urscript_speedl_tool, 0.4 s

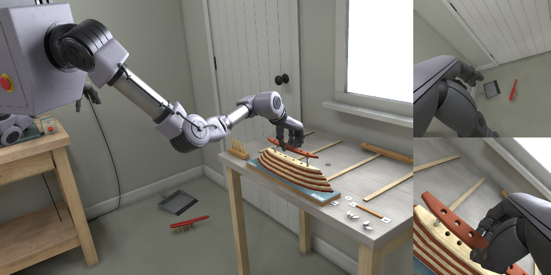R 234 528 1179, -1 100 1, 80 0 60, 19, tips 15 29 124, 22 64 125, 5 63 125, -12 61 121, -30 59 110. L -590 368 1525, 0 100 1, -51 1 -86, 96, tips 15 12 123, 26 -105 124, 5 -106 125, -16 -106 122, -39 -100 104. Base. Camera 661, -5 36 93, 99 13 0

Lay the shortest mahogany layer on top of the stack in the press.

speedl(in_tool([0.000, 0.000, 0.020, 0.00, 0.00, 0.00]), a=5) # right
rq_move(243) # right
set_thumb([0.000, 0.000, 0.000]) # right
set_index([0.000, 0.000, 0.000]) # right
set_middle([0.000, 0.000, 0.000]) # right
set_ring([0.000, 0.000, 0.000]) # right
set_little([0.000, 0.000, 0.000]) # right
speedl(in_tool([0.000, 0.000, 0.000, 0.00, 0.00, 0.00]), a=5) # left
rq_move(0) # left
set_thumb([0.000, 0.000, 0.000]) # left
set_index([0.000, 0.000, 0.000]) # left
set_middle([0.000, 0.000, 0.000]) # left
set_ring([0.000, 0.000, 0.000]) # left
set_little([0.000, 0.000, 0.000]) # left
set_base([0.000, 0.000, 0.000])
